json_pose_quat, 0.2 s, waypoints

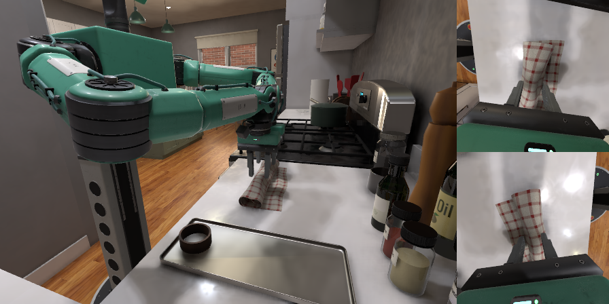R 544 -35 65, 0 2 -100, -100 -2 0, 35. L 536 80 64, 1 1 -100, 100 2 1, 40. Base. Camera 704 -613 320, -38 87 -30, 92 39 -4
{"right": {"position": [0.544, -0.035, 0.065], "rotation": [0.009, -0.715, 0.699, 0.006], "gripper": 0.035}, "left": {"position": [0.536, 0.080, 0.064], "rotation": [0.000, -0.699, -0.715, -0.004], "gripper": 0.040}, "base": [0.000, 0.000, 0.000]}

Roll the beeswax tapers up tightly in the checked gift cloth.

{"right": {"position": [0.574, -0.054, 0.081], "gripper": 0.029}, "left": {"position": [0.565, 0.098, 0.079], "rotation": [0.002, -0.699, -0.715, -0.004], "gripper": 0.034}}
